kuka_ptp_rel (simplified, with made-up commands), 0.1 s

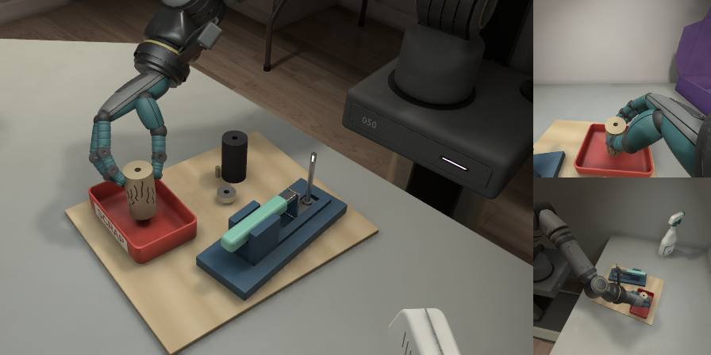R joints -4 34 -33 95 92 41 -43, 620 -92 842, 32 60 -74, 88 -48 0, 26, tips 14 20 105, 20 59 105, 6 58 105. Torso joints 391. Camera 918 315 1259, -61 -46 -65, -64 76 6

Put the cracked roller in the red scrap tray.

PTP_REL {A1 0.14, A2 0.44, A3 0.24, A4 -0.14, A5 0.49, A6 -0.09, A7 -0.43}
GRIP(10.8)
SET_thumb({thumb_x -0.5, thumb_y -2.6, thumb_z 0.3})
SET_middle({middle_x -0.8, middle_y 1.4, middle_z -0.5})
